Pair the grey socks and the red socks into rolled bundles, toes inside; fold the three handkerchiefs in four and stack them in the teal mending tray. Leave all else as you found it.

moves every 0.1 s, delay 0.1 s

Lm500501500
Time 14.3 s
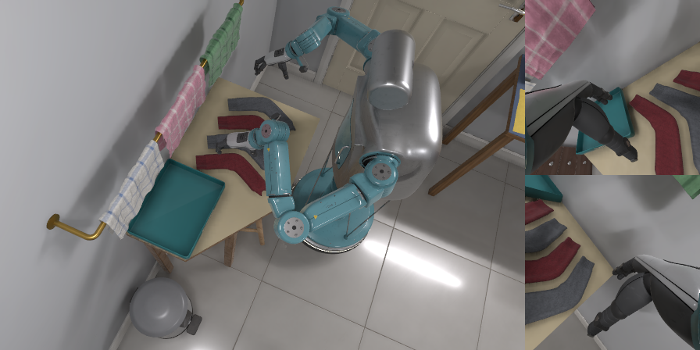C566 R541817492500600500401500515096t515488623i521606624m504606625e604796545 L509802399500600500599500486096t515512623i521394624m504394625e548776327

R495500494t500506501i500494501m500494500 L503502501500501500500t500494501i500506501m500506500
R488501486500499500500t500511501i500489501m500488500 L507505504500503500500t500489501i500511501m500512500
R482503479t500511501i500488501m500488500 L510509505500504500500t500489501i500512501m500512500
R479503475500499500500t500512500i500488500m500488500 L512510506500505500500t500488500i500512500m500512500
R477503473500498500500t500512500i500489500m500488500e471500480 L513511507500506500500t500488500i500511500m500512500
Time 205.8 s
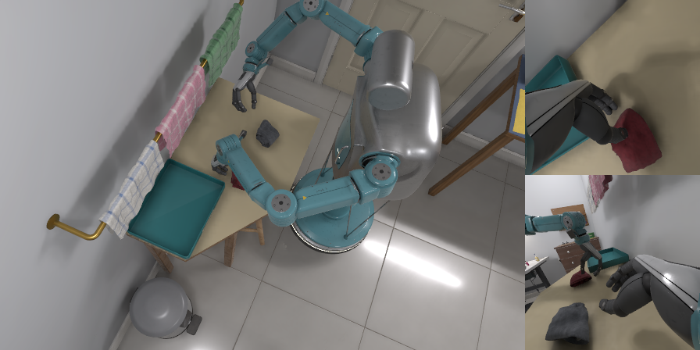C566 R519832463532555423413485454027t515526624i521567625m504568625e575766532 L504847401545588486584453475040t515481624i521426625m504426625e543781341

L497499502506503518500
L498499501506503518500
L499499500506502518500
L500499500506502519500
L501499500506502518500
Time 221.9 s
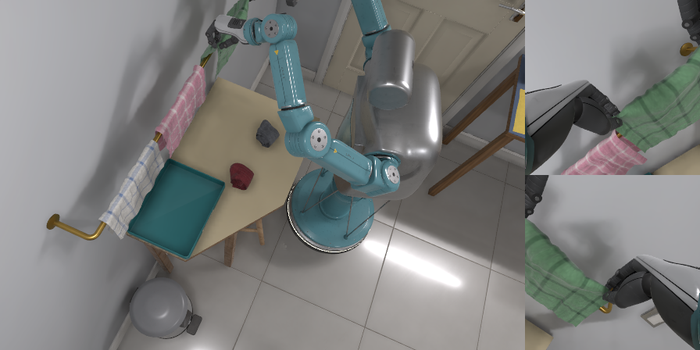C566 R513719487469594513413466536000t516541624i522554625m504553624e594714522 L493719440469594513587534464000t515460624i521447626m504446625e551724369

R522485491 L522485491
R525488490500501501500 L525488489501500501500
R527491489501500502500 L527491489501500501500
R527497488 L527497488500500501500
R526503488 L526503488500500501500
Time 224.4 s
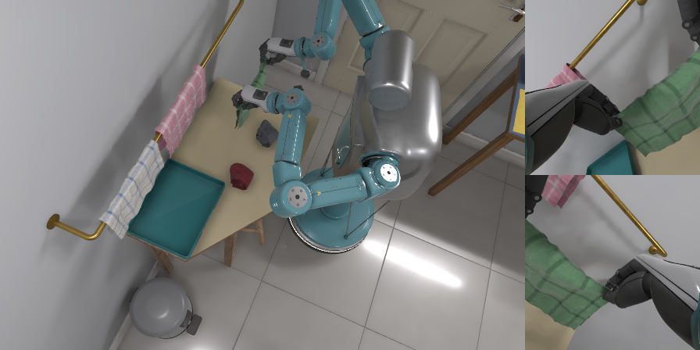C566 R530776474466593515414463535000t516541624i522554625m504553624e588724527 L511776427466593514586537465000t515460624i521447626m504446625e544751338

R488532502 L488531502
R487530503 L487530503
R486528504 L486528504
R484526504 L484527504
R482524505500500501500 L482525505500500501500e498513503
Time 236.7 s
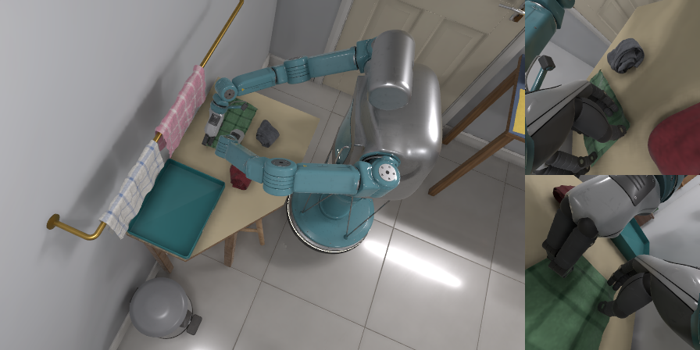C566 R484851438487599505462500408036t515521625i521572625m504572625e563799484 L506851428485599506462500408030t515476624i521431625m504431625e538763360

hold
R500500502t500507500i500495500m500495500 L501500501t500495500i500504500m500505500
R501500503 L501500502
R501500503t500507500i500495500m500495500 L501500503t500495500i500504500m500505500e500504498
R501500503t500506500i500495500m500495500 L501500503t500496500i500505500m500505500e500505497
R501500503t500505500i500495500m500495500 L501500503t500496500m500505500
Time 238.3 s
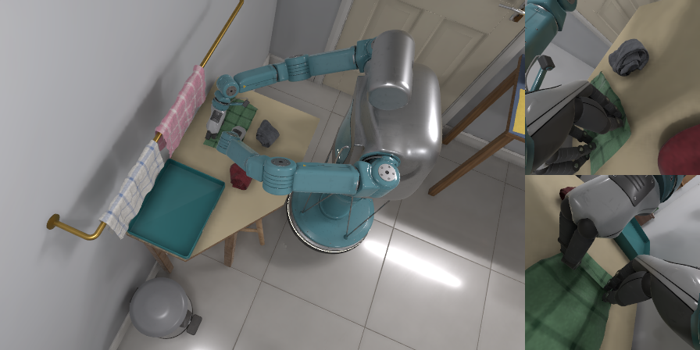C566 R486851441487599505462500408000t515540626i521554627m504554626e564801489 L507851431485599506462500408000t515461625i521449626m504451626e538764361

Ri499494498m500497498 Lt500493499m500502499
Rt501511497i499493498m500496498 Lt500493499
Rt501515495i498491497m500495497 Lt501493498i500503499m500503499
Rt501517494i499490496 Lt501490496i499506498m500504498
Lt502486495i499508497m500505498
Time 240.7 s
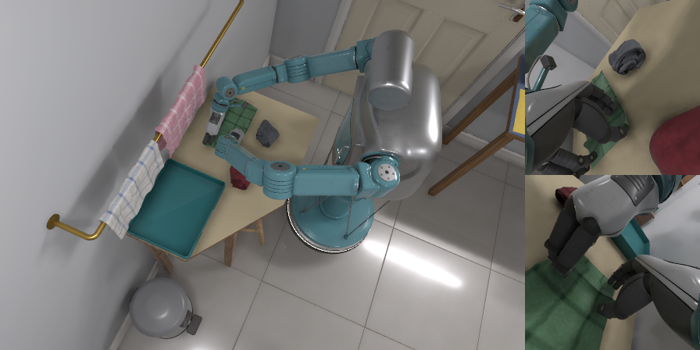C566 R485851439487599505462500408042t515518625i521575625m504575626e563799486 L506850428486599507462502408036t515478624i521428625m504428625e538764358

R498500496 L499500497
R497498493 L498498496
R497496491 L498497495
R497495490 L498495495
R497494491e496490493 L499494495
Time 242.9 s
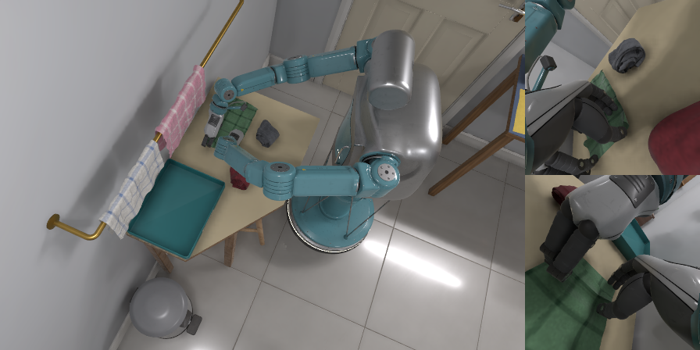C566 R484851437487599505462500408043t515518625i521575625m504575626e562797484 L505851428486599508462502408036t515479624i521428625m504428625e538765358

R501500503t500506500i500495500m500494500 L501500503t500495500i500504500m500504500
R501500503t500505500i500493500m500494500 L501500503t500496500i500504500m500504500
R501500503t500505500i500493500m500494500 L501500503t500496500i500504500m500504500
R501500503t500505500i500494500m500494500 L501500503i500504500m500504500
R501500503t500505500i500493500m500494500 L501500503t500496500i500504500m500504500
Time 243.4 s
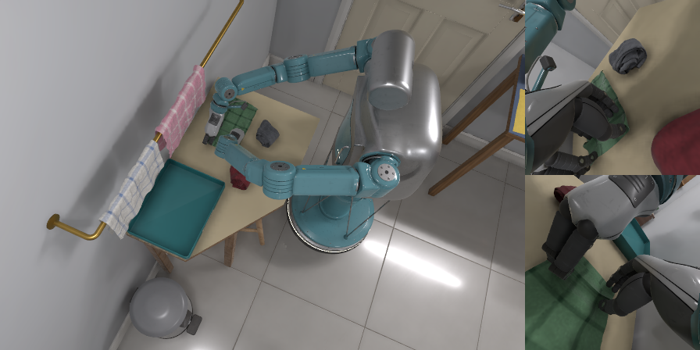C566 R485851438487599505462500408026t516526625i521567626m504566626e563798486 L506851429486599508462502408023t515472624i521434625m504434625e538765359

R501500503t499505500i500493500m500494500 L501500503i500504500m500504500
R502500504t499505500i500493500m500494500 L501500503t500496500i500504500m500504500
R502501504t500505499i500492499m500494499 L501500503t500496500i500504500m500504500
R501501503t500506499i500492499m500494499 L502500504t500496500i500504500m500504500
R501500502t500505500i500493500m500494500 L502500503t500496500i500504500m500504500
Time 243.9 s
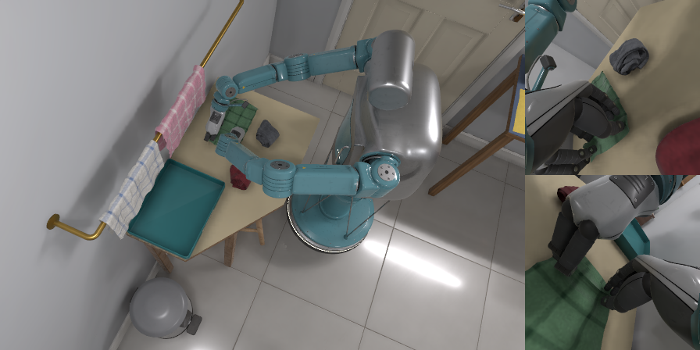C566 R485851440487599505461500408009t515533625i521557626m504557626e563799488 L506851431486599508462502408012t515467624i521440625m504440625e538765360

R501500503i500494499m500495500 L501500502t500496500i500505500m500505500
R501500503t500504500i500494499m500495500 L500500502t500496500i500505500m500505500
R501500503t500505500m500494500 Lt500495500i500505500m500505500
R501500502t500507500 Lt500495500i500506500m500505500
Rt500505499i499497499m500498499 Lt500495500i500506499m500505500
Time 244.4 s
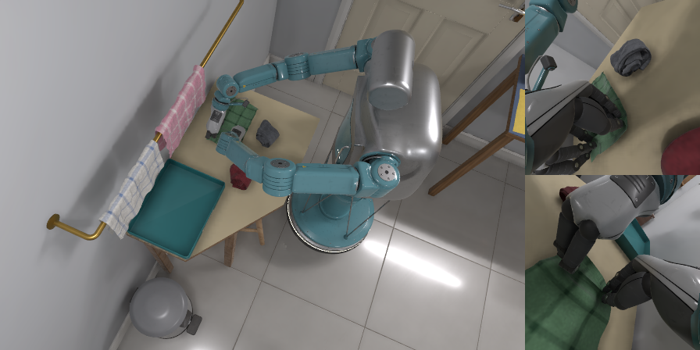C566 R486851442487599505461500408000t515537625i522551626m504550626e564800490 L507851432486599508462502408001t515462625i521446626m504447625e538765361

Rt501510497i499493498m501496498 Lt501494500i500507498m500505500
Rt501514495i498490496m501494497 Lt501494500m500504500
Rt501516495i498489496m501493497 Lt501493499
Lt501494498m500502499
Lt502487496i499508497m501505498
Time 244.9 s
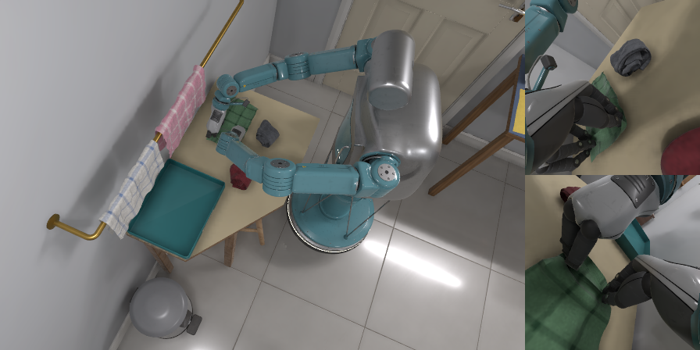C566 R486851442487599505461500408000t514537626i521549625m504548626e564800490 L507851432486599508462502408000t514459626i521450625m504452626e538765361

Lt502485495i499510496m501505497
R500497501499500501500 L500497500499500500500
R501492501498500501500 L501492501497500501500
R501489503496499501500 L501488503495500502500
R502487504495499502500 L502487505496499501500m500505498e501486505
R502486506495499502500 L502486506497499501500e500490504
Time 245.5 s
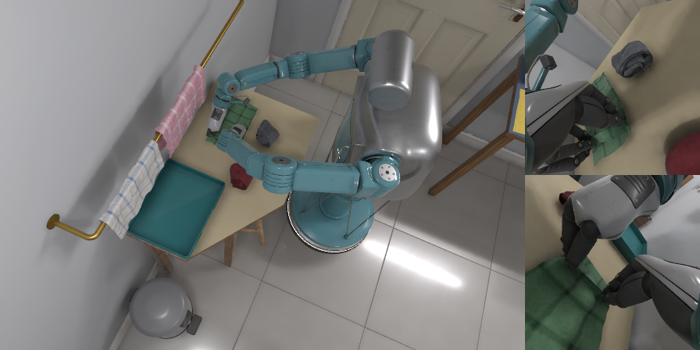C566 R486848442486599502462497408000t514537626i520549625m505548626e565800492 L507848432485599504462498408000t514458625i522451625m504452626e538761362

R503485508494499502500 L503485507497499501500e501489503
R503489507 L503489506497500501500t501499499i499499500m500497499e501492503
R501495504498500501500 L501495504
Li499499500
L500500500t501496499i499502500
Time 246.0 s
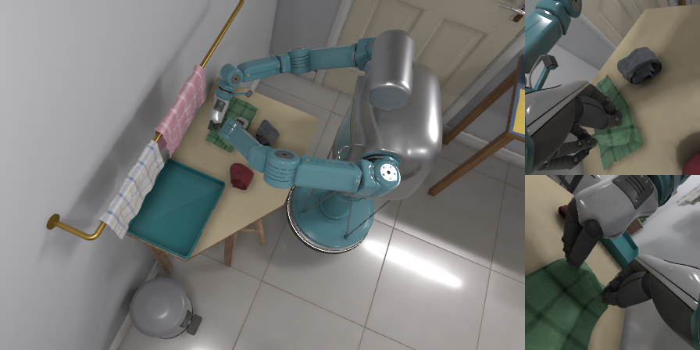C566 R487842445483598495463489408000t514537626i520549625m505548626e567802498 L508842435483599499463493408000t514458625i522449626m504450625e539757364

Lt501495499i500503499m500501500
Li500503499
Lt501496499
Lt501497499
Li499502499
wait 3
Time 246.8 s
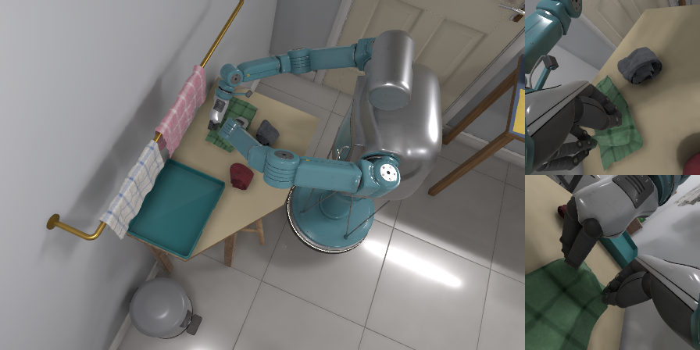C566 R487842445483598495463489408000t514537626i520549625m505548626e567802498 L508842435483599500463493408000t514458625i521449626m504450625e539757364

hold
hold
Li500502500
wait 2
Lt501498499i500502499
Lm501500500
Lt501498499
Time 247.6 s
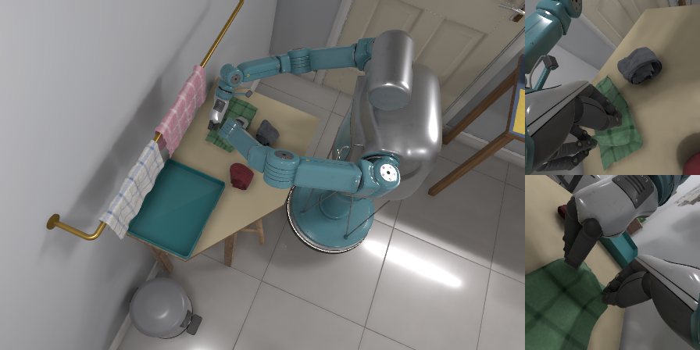C566 R487842445483598495463489408000t514537626i520549625m505548626e567802498 L508842435483599500463493408000t514459625i521450626m504450625e539757364

hold
hold
hold
Li501498500
hold
hold
Lt501497499
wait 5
Li500497501
hold
Lt500497499
Lt500497499i500499500
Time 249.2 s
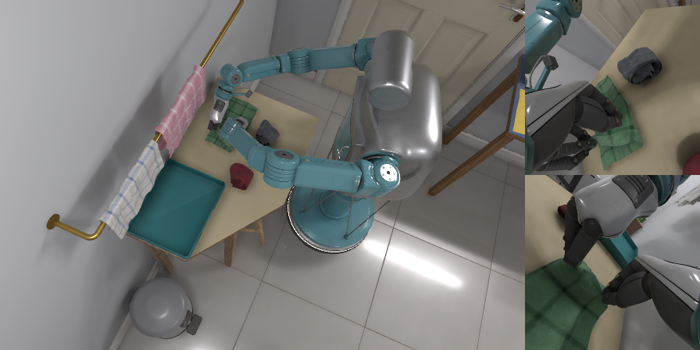C566 R487842445483598495463489408000t514537626i520549625m505548626e567802498 L508842435483599500463493408000t514459625i522449626m505450625e539757364

Lt500496498i500500499m500501499
hold
Lt501497499
Lt501495499
hold
R499502497501500500500 L499501497t501499499i501494501m500497500
R498504494502500499500 L497502494501500499500t501510500i502486502m500492501
R497506492503501498500 L495503491502500499500t500520500i503477501m500481501
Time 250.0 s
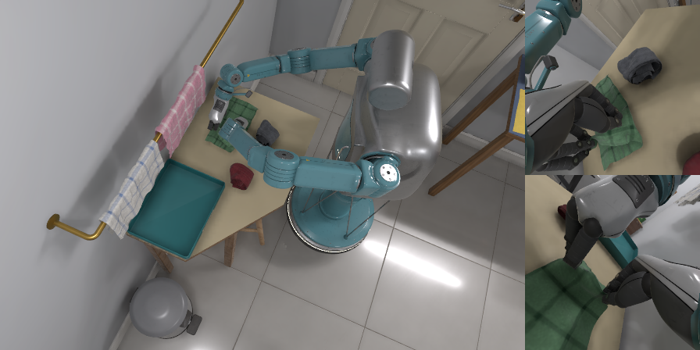C566 R487843445483598495463489408000t514537626i520549625m505548626e567802498 L508842435483599499463493408000t513460624i521451625m505450625e539757363

R497507491504501498500 L494503488503500499500t500520500i501478501m500485500
R497508492504501499500 L494503487503501500500t500513500i499485499m500487500
R497508493504501499500 L494503487503501500500i498493498m500493500
R498508495504501499500 L494503489502500499500t501501500
R499507496504500499500 L495503491502500499500
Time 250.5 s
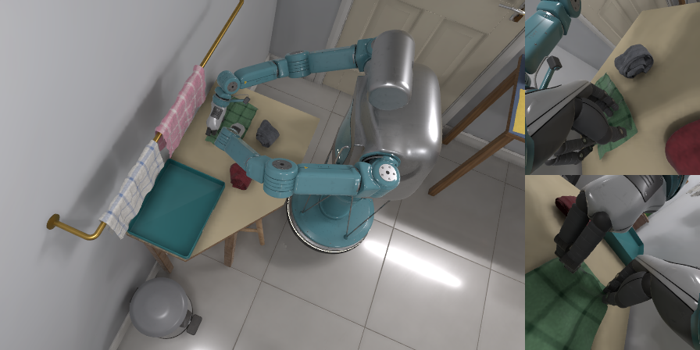C566 R485846441486599502462496408000t514537626i520549625m505548626e564800492 L505844429485599504462498408036t514480624i522427627m505430625e538761357

R500505498503500499500 L497502495
Lt501499500i500501500
R500500500
L500500500
hold
Rt502514495i500492497m500496497
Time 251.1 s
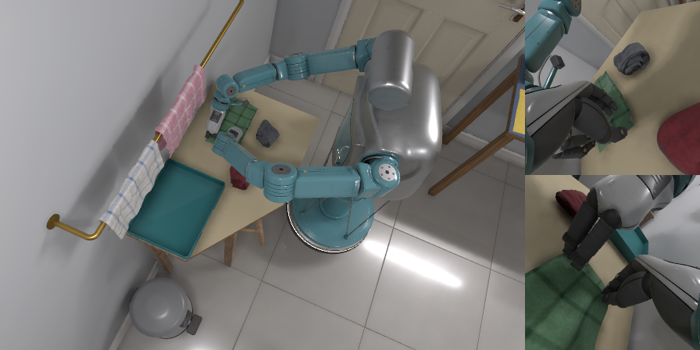C566 R485849440487599506461500408000t514537626i520549625m505548626e563798489 L504845427485599506462500408036t515479624i521428625m504428625e539763355

R499500498t502505498i501501500m499504499
R498500497t501492499i501514502m499516500
R498500496t501484499i500522500m500521500
R499500496t501483500m500516500
R499500497t500489500i500513499m500511500
R499500497m500505500
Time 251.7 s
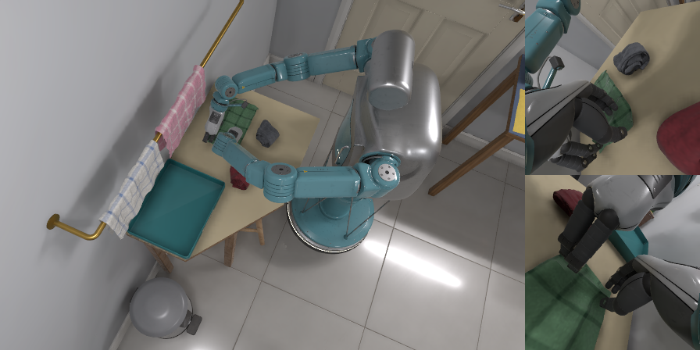C566 R485849438487599506461500408027t515526625i521567626m504567626e563798487 L504845427485599506462500408036t515479624i521428625m504428625e539763355

R499499497i500502500
R499499497
R499500497
R499500497
R499500496
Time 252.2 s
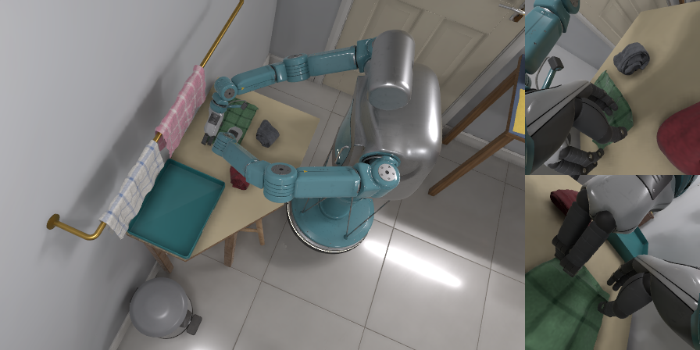C566 R484848437487599506461500408036t515521625i521573626m504572626e562797485 L504845427485599506462500408036t515479624i521428625m504428625e539763355

R498500497
R499500498
R499499499
hold
hold
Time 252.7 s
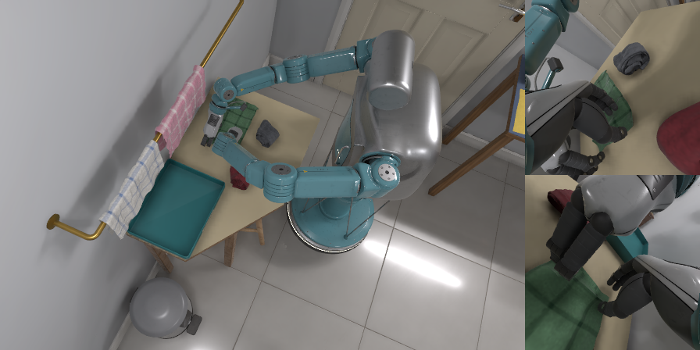C566 R483848436487599506461500408036t515521625i521573626m504572626e562796483 L504845427485599506462500408036t515479624i521428625m504428625e539763355

hold
R500501500 L499503500501500500500
R501503500 L499506500502500499500
R501505501 L498508499502500499500
R501505502 L498509499502501499500
R501505502 L498509500503501499500
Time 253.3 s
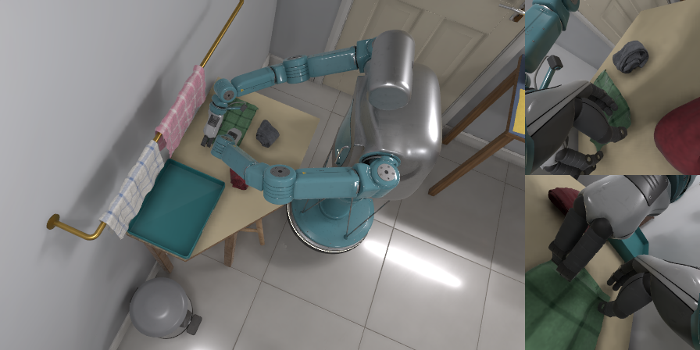C566 R484849436487599506461500408036t515521625i521573626m504572626e562796483 L503847427486599508461502408036t515479624i521428625m504428625e538766355

R501505502 L498509500503500499500
R501504501 L498508499502500499500
R501503501 L498506500502500499500
R501502501 L500504500
L500503500
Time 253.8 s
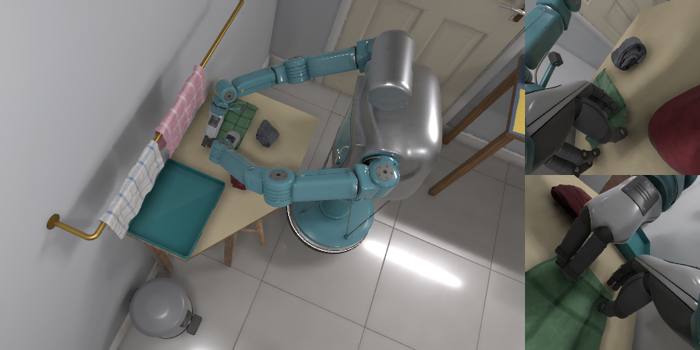C566 R484851436487599506461500408037t515521625i521573626m504572626e562797484 L502851427489599513461507408036t515479624i521428625m504428625e539771355

Ri500499500
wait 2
R500502502t500507500i500494500m500494500 L501502501t500495500i500506500m500506500
R501502504t500511500i500488500 L501501502t500489500i500511500m500510500
R502502505t500505500m500494500 L501501503t500497500i500501500m500501500
R502502505t500505499i500492499m500494499 L501501504501501500500t501491499i499504499m500502499
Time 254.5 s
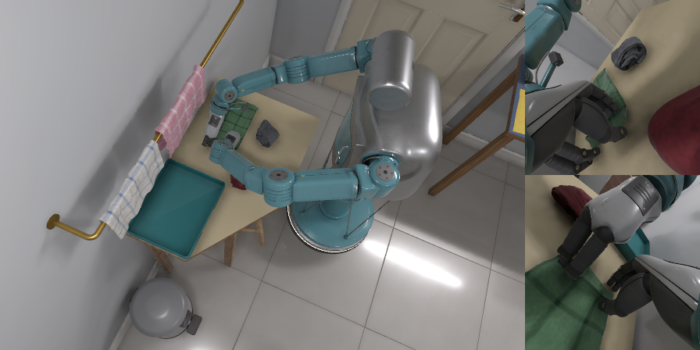C566 R484851437487599505461500408028t515526625i521570626m504568626e563798485 L503851427488599512461507408029t515477624i521433626m505433626e539771355

R501502504m500497499 L501501504t501486496i499508497m500504498
R501502504t501507498i500495498m500497499 L501501503501500499500t501483495i499511497m500507498
R501502504t501512497i500492498m500497499 L501501503502500499500t501487497i500508498
R501501504t501514496i500491497m500496498 L501500503
Ri500493498 L501500501502500500500t499511504i501494503m500499502
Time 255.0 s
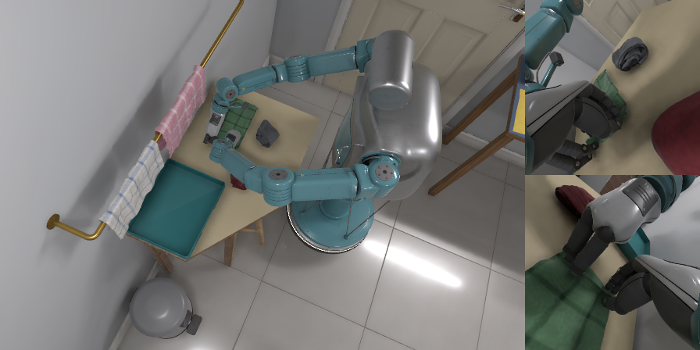C566 R485851439487599506461500408011t516535623i521560624m504562625e563799487 L503851429489598514460509409003t516459620i520443623m505439624e539773356

Rm500497499 L501500501501500500500t499510503i500494502m500498501
Rt500501500i500498499m500499500 Lt500502501i500500501m500501501
Rt500496502i500501501m500501502 Lt500504502i500499501m500500501
Rt499494502i500502501
hold
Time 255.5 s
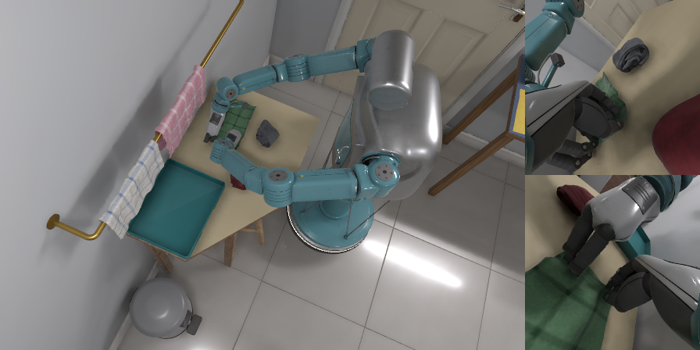C566 R485851439487599506461500408002t516541622i521556623m504559624e563799487 L504851429489598516460510409009t516464623i521441625m504439625e539773356

Rt500498501i500500501m500499500 Lt499504501
Lt499504501
Ri500500501 Lt499505501
R500501500t500503499i500499499m500498499 L500500501499500499500t499510501i500496500m500495500
R500502501t500505499i500497499 L500498503498500499500t500517500i500490500m500490500
Rt500505499m500498500 L501497504497500499500t500518500
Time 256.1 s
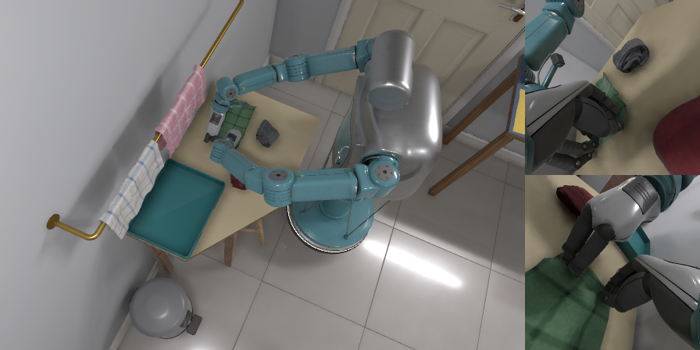C566 R485851439487599506461500408005t516537623i521556625m504559625e563799487 L504851430490598515460510409015t515468625i521438626m504438626e539773356

R501501502t500505499i500497499m500498500 L501496504496499499500t500510500
Rt501505498i500496498 L501496505495499500500t500499500
Rt501507498i499494498m500497499 L501497505495500500500
R500501501 L501499504495500499500t500495500
Rt501508497i499493498 L500501504494499499500
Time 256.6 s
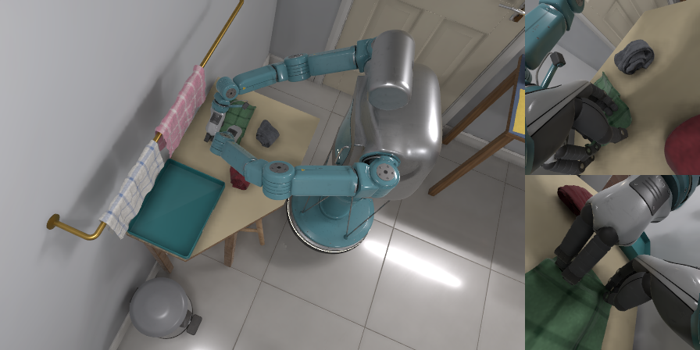C566 R485851440487599506461500408000t516541622i521555624m504556624e563799488 L504849432491599508461503408036t515480625i521429626m504429626e538769360

Rt501510496i500492497m501497499 L500503503494499500500
L501504502495500499500e500504507
L500505501497500499500e500508504
L500506500e500508501
L500504500e500505500
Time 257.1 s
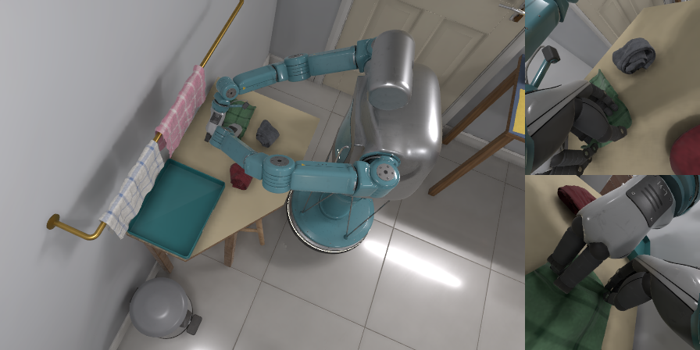C566 R485851440487599506461500408000t516541623i521555624m505555624e563799488 L505851432492600499462496408034t515478625i521429626m504429626e538770365

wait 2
Li500499500
hold
Lt500496500i500502500m500504500
L500503500502500499500t500494499i500504500m500506499
L500503500504500499500t500494499
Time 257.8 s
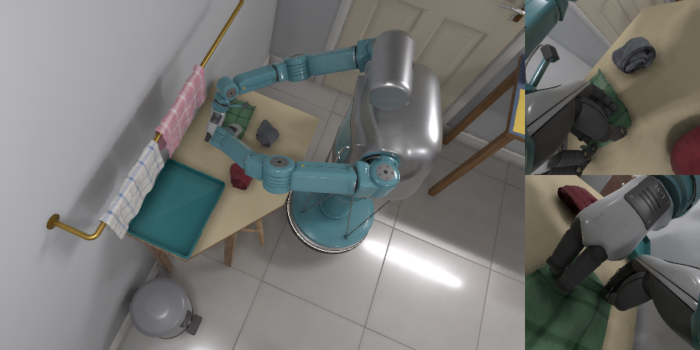C566 R486851440487599506461500408000t516541623i521555624m505555624e563799488 L505851433492600499462496408033t515477625i521430625m504429626e538771365

L500503501t500494500i500504500m500506500
L500503502i500504500
L501502502t500497500i500504500m500504500
L501502502499500500500t500496500i500504500m500505500
L501502503t500495500i500504500m500505500
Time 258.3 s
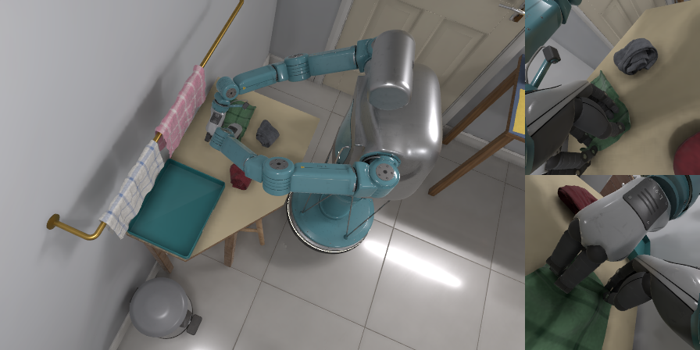C566 R485851440487599506461500408000t516541623i521555624m505555624e563799488 L505851434493600503462500408018t515470625i521435625m504438625e538772364

L501502503i500504500m500505500
L501502503t500495500i500504500m500505500
L501502503499500501500t500494500i500504501m500505500
L501502503t500494500i500504501m500505500
L501502502499500500500t500494499i500504500m500506499
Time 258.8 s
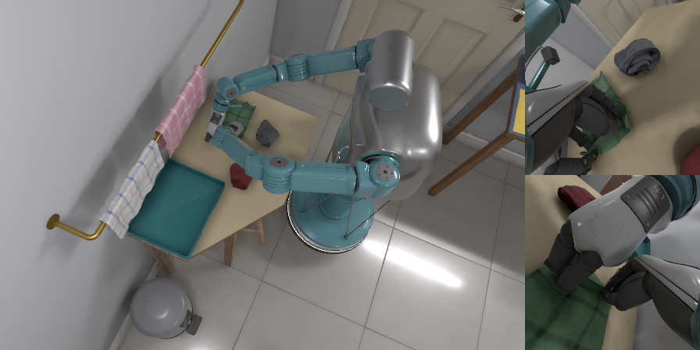C566 R485851440487599506461500408000t516541623i521555624m505555624e563799488 L506851435493600502462499408006t515464625i521442625m505445626e538772366

L500503501t500493500i500506500m500506500
Lt501493500i500506500m500505500
Lt501493499i500506499
Lt501495498i500504499
Lt501487496i499508497m500506498
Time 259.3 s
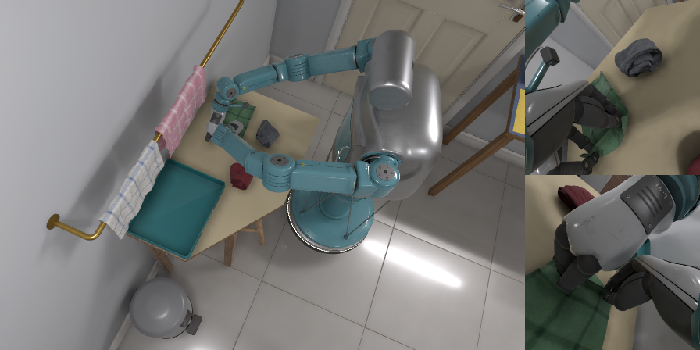C566 R486851440487599506461500408000t516541623i521555624m505555624e563799488 L506851436493600501462498408000t515460626i521448626m504450627e538771367

Lt501480494i499511496m500507497
L500503499t502476492i499514494m500508496
hold
hold
Li496508496
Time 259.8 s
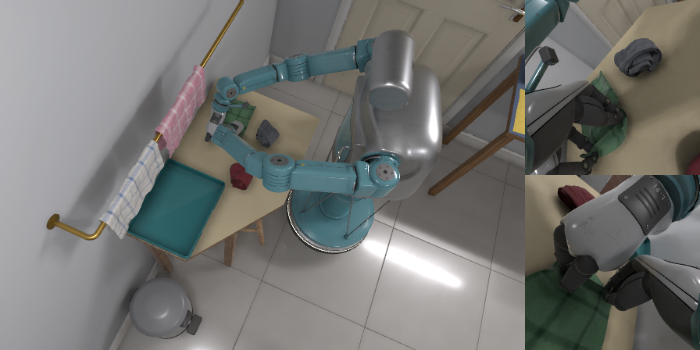C566 R486851440487599506461500408000t516541623i521555624m505555624e563799488 L506851436493600501462498408000t514453624i524454624m503453626e538771367

hold
hold
Li497509496m502505497
hold
Lt504487495
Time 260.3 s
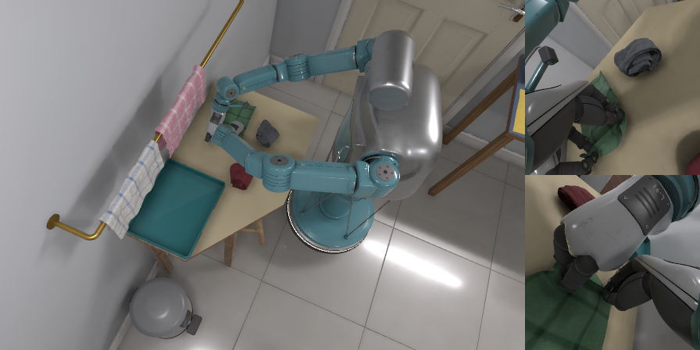C566 R486851440487599506461500408000t516541623i521555624m505555624e563799488 L506851436493600501462498408000t513450623i521453624m503453625e538771367

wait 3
R500499501499500500500t501509497i499493498 L500499500t504488496i500510496
R500496502t501508497m500498499 L501495500500500501500t504489496i500509496m501506497
R501493502498500501500t501507498i499494498 L501492501t503490496
R501490502498500501500t500504499i500496499m499500500 L500490501500500502500i497508497
R501490503498500501500t500501500i500498499 L500489501t502491497m500505498
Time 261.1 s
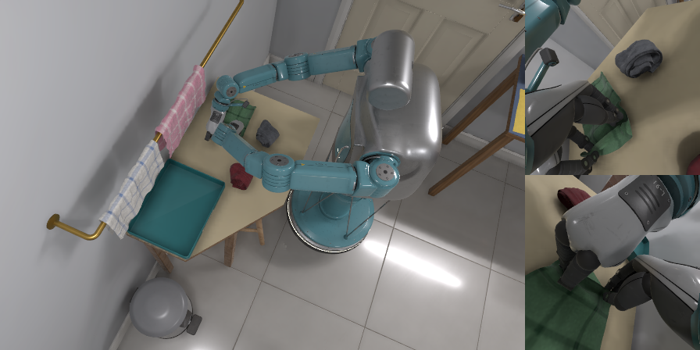C566 R486850440486599504461499408000t516541623i521555625m505555624e564800490 L506850436492600501462498408000t514450624i523453625m504453625e538769366

R500490502498499501500 L500489500500500501500
R501492502 L501491500500500501500t501504501i499499500m500499500
R501493501499500500500t500501500 L501492501t502507501i499498501m501497500
R500496501499500500500 L500495501500500501500
hold
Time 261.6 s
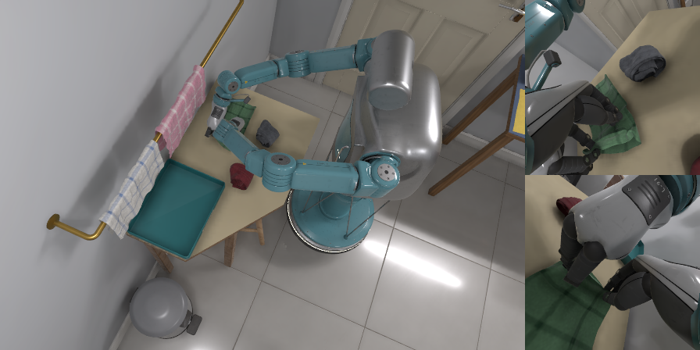C566 R486845441485599501462496408000t515540623i521554624m504555624e564800493 L506844437489599501462497408000t513450623i522451625m503451626e538765364

R500500500i500499500 Lt501506501i501498501
Lt501506501
Lt500506501m499498501
Lt499507501i501497501
Li502496501
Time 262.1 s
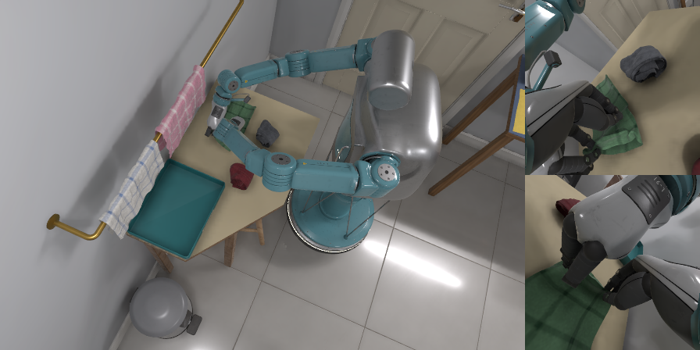C566 R486845441485599501462495408000t515540623i521554625m504555624e564800493 L506844437489599501462496408000t513451622i522452625m503451625e538765364

Lt499507500
Lt499505500i502496501
Lt498504500i502496501m499497501
L499500499t498505501i503492503m498495502
L498500497t497515502i503485504m498489503
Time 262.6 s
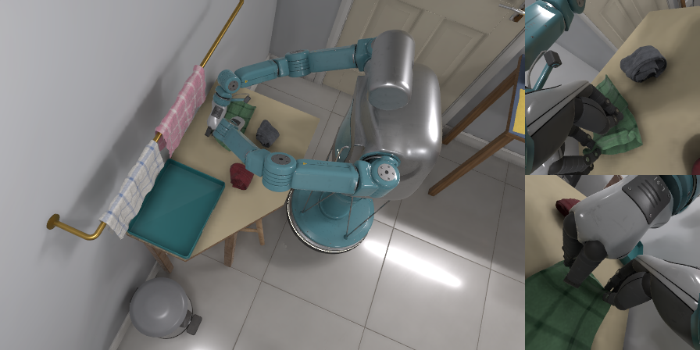C566 R486845441485599501462495408000t515540623i521554625m504555624e564800493 L506844437489599501462496408000t513453620i523454624m503452624e538765364

L497499495t497526502i504477505m499478503
L497499494t499527502i502477503m500479501
L497499494t501517501i500483500
L497500494501500500500t502508500i497491498m502492499
L497500494t502502500i498493498
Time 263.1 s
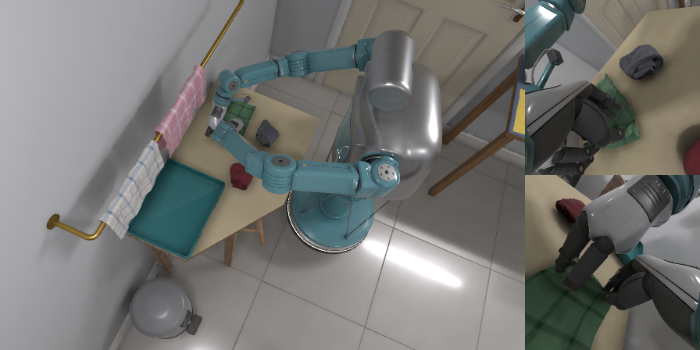C566 R486845441485599501462495408000t515540623i521554625m504555624e564800493 L505843434489599501462497408037t511481623i526429629m502428627e538765363

L498500494t502500501i498496499m501499499
L498500494500500499500i498500499m501500499
L498501494501500499500
L497502494i499502499
L498503494t501499500i499501499
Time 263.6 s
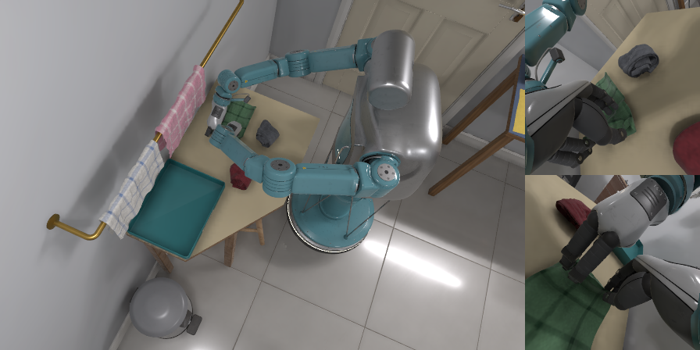C566 R486845441485599501462495408000t515540623i521554625m504555624e564800493 L504844431490599503462498408040t513481624i522426627m504426626e538766360

L498504495
L498505496t502499500
L498507497501500500500m500501500
L500509498
L500511499
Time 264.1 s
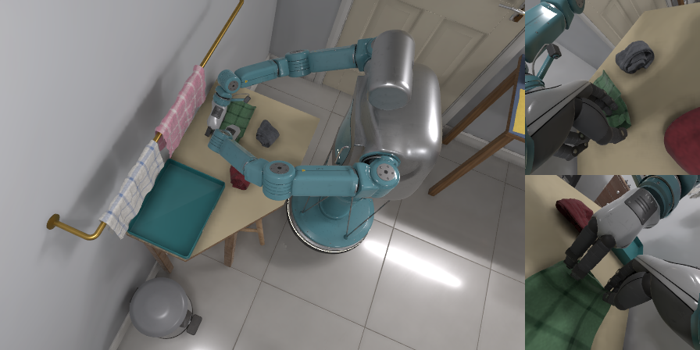C566 R486845441485599501462495408000t515540623i521554625m504555624e564800493 L502847429490599504462499408039t515480624i522427626m504426626e538768359

L500510500501501499500
L500509500
L500507500
L500504500
hold
